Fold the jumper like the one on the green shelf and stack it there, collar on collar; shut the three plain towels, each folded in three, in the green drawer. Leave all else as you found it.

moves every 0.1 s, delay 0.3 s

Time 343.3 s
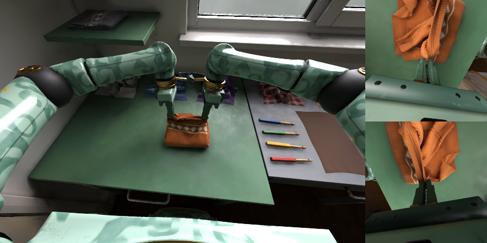C555 R525608332490596473503528596004e589546303 L491608334507596472492473404005e426549310 E503555

R500517507494499500500 L500517508495500500500
R501517507495499500500 L500516507495501501500
R501513505497500500500 L501513505496501501500
R501509503498500500500 L500510504
R501505501 L500505502500500500500
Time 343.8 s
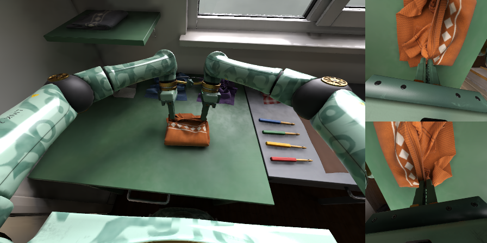C555 R526617336490591461501539592004e579552304 L491617339507592460491461408004e436555311 E503555

R500501500
hold
hold
R500499500500500500510 L499499500500500500510
R500498501 L499498500
R500497501 L500497500
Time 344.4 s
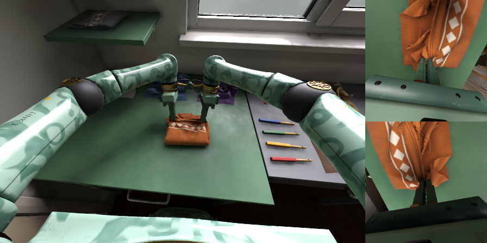C554 R526620338489590458501542591004e574555304 L491621340506590458491458410004e441557310 E503555

R500497501501500500507 L500497500501500501506
R500497501 L500497501
R500497501 L499497501
hold
hold
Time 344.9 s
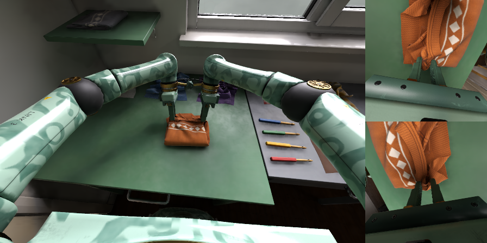C555 R526620339489591459501541591021e574554304 L491620341505591458491459409021e441556311 E503555

hold
R500499503502500499500 L501499503502500500500
R501499508504500499500 L501499508504500500500
R501498512506500499500 L501498512505500499500
R502497515507501500500 L501496515506499499500
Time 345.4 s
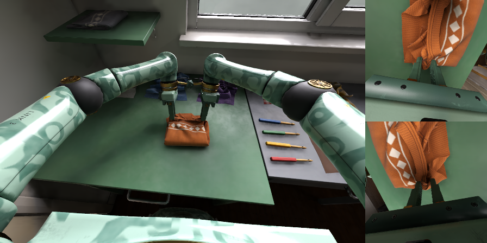C555 R526619339490591459502541591021e574554305 L491619341505591459492459409021e441556311 E503555

R502495516507501500500 L501495516508499499500
R502494515508501499500 L501494515508499499500
R501492515509501499500 L500492515509499499500
R502489514509500499503 L500489514509499500503
R502487511508500500500 L500487511509500500500
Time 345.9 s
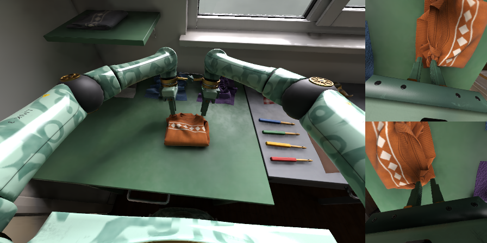C555 R527618347490595470503530595021e573553305 L491618349507595469492470405021e442555311 E503555

R502487506507501500500 L498487507508500500504
R503486503506501500500 L497487503506499499500
R504486500505500500505 L496486501504499499503
R505486499505500500500 L495485500504500500500
R506485498504501499500 L494485499504500500500
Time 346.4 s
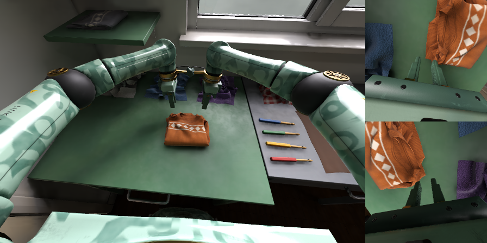C555 R528612353491598484504516599024e577549305 L491612355507598484493484402026e438552312 E503555

R507484497504501499500 L494485497504499500500
R507485496504500500504 L493485497504499500504
R506488496503500500500 L494488497503500500500
R505491496502500500500 L495491497502500500500
R503495498 L497495498
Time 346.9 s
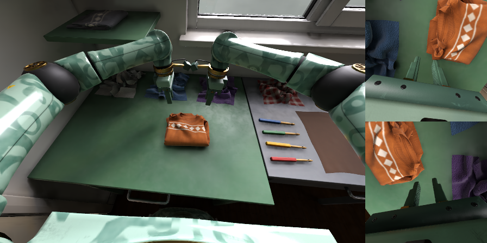C555 R531604352492599493505507600033e585544304 L488604354508599492494492400033e430548311 E503555

hold
R500499499
hold
L500499499 B499500500
B491500500
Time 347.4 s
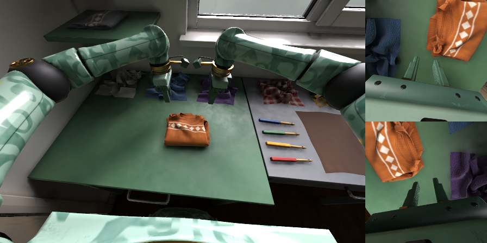C555 R533601351492600496505505600033e589542303 L487601354508600494494495400033e426546311 E503555

B476500500
B461500500
B454500500
B455500500
B462500500
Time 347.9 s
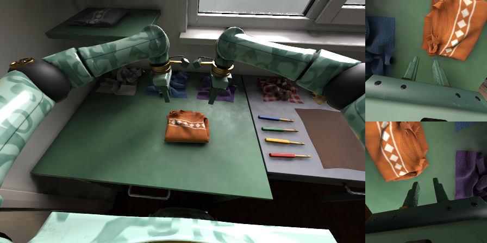C555 R533602350492600495505506600033e589542303 L487602353508599494494494400033e426545311 E503555

B477500500
hold
hold
hold
hold
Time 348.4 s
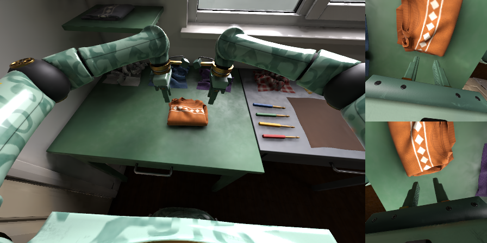C554 R533601351492600496505504600033e589543304 L487601354508600495494495400033e426546312 E503555

hold
hold
hold
R506499497502500500500 L506500499500500500505
R513499495504500500504 L513500499501500501516
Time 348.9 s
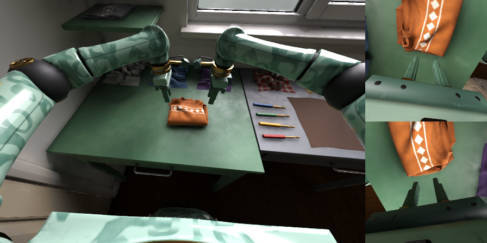C554 R533601351492600496505505600033e589542303 L487601354508600494494495400033e426546311 E503555

R522499492506501500500 L521502499502500502500
R527500490508501500500 L525504500502500502510
R528500487508501499503 L525506499502500502500
R526499486508501499506 L523507499502500502511
R524499485508501500500 L520508499502500502500
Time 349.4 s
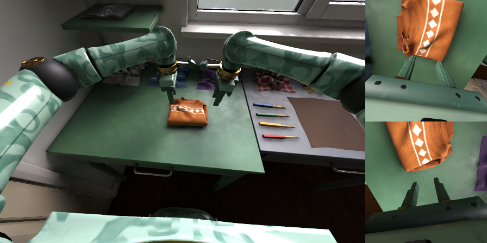C555 R539601349492600503506498600037e596542300 L493602354506600496494496400059e431546312 E503555

R524499484508501500503 L518509499502500502506
R523500483509501499500 L515510499
R522500483509500499503 L511511499501500501500
R520499481509500499500 L509513499501500501500
R519498480509501499504 L509515499
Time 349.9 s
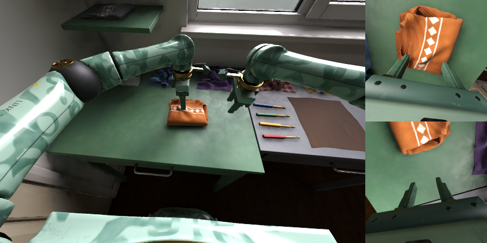C555 R553601341492598519508482598046e614543289 L504607354502600499494499400076e443547312 E503555

R518499478510501499500 L507517499
R517499477509501500500 L506518498500500501503
R513499480507501500500 L504516499
R509499486505501499500 L502512499
R504500493503500499500 L499506500
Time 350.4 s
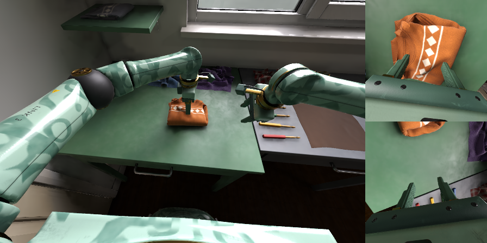C554 R564601330494593537508464593053e627545274 L509615353501600499494499400076e450551311 E503555

R501500497501500500503
hold
hold
hold
hold
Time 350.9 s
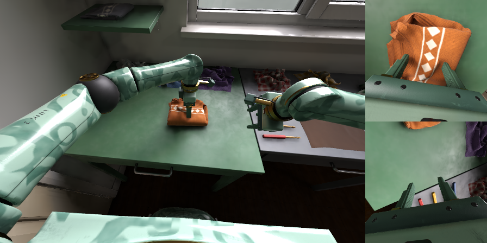C554 R567601325494590543509458590056e632545265 L510619353500600499494499400079e452554311 E503555

L500504499
L500508499501499500500
L499510500
L499509500
L500505499
hold
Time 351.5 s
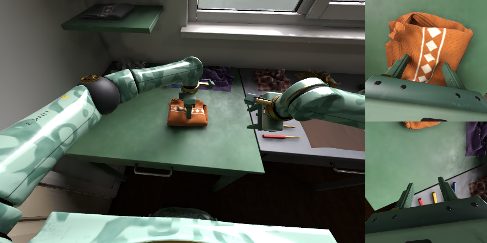C554 R567601325494590543509458590056e632545265 L510622353500600500495500400079e452555310 E503555

L500500500
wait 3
L499501499
hold
L500502500
hold
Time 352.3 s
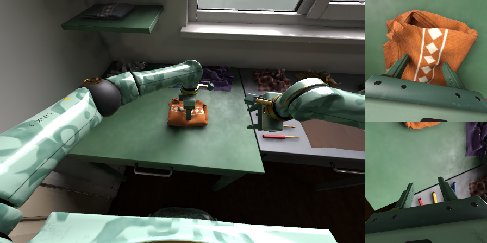C554 R567601325494590543509458590056e632545266 L510624353500600500495500400079e453557310 E503555

hold
L500501499
L500502500
hold
hold
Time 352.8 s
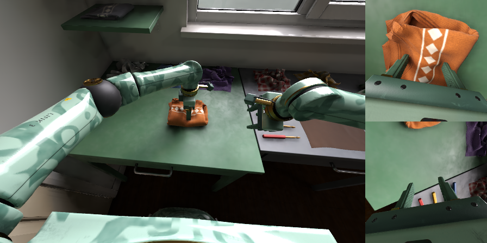C554 R567601325494590543509458590056e632545266 L510624353500600500495500400079e453557310 E503555

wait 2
L499501498500498500500
L499502497500496500500
L500502495500493500500
L500502492500490500500
L500501491500488500500
